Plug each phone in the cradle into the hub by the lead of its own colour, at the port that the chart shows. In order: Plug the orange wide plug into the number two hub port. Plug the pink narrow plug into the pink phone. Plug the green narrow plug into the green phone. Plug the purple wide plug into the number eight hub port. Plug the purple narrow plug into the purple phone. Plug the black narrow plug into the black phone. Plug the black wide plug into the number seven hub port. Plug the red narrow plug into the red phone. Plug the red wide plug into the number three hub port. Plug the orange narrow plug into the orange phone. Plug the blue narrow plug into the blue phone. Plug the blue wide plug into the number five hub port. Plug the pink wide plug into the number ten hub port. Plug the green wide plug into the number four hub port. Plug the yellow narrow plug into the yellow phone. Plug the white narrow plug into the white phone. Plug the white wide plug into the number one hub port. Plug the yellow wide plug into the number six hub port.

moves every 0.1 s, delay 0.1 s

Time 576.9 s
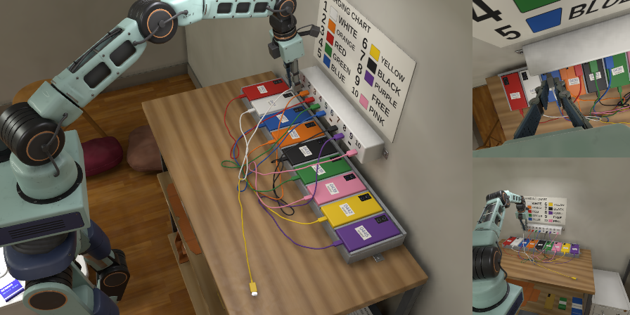C545 R539726553521597509536501407015e450643502

R507499503500500499500
hold
hold
hold
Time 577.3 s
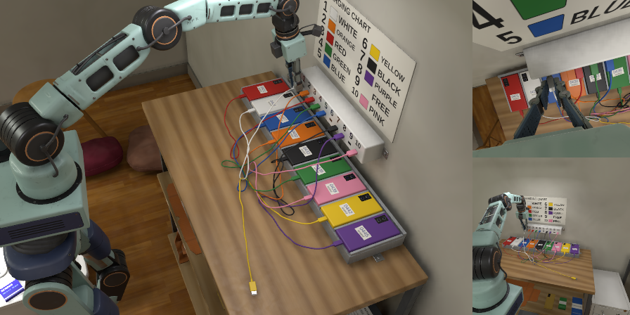C545 R540726553520598508536501407015e452648502

R507500503
R509500504
R509500503
hold
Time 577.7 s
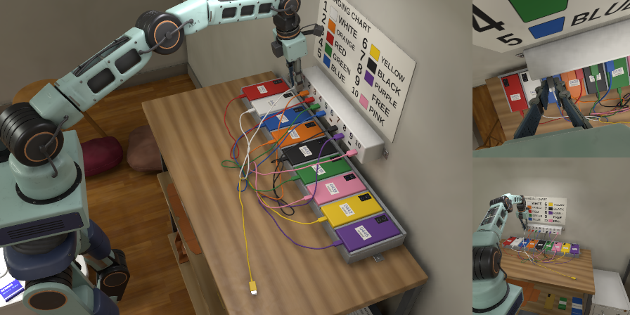C545 R541726554519598508536500407015e453650502

R502500501
R498500499
R497500499
hold
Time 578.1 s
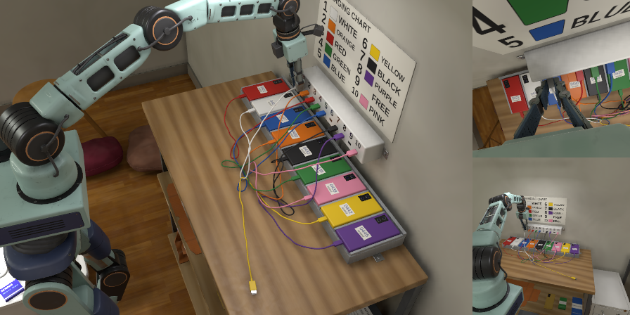C545 R541726554521597509536501407015e452648502

hold
R498499499500500501510
R498499499500500501507
hold
